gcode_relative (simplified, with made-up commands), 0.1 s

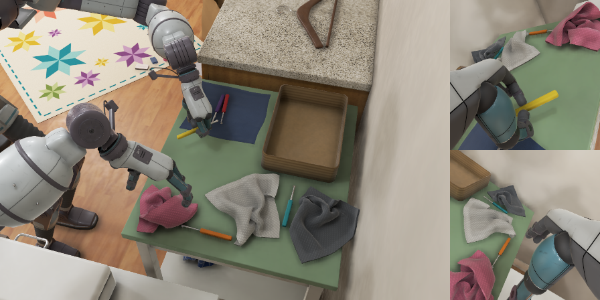R 699 -291 208, 0 0 -100, 100 0 0, 119, tips 21 -14 152, 30 130 154, 6 130 155. L 692 59 54, 0 0 -100, -73 68 0, 1, tips 24 -42 133, 27 -71 135, 9 -55 81. Camera 1004 -855 1079, -16 63 -76, 97 23 -1

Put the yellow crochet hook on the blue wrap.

T1 G91 G1 X0.0 Y0.1 Z0.0
T2 G91 G1 X0.4 Y13.7 Z0.4 A0.1 B-0.1 C3.2 S0.4
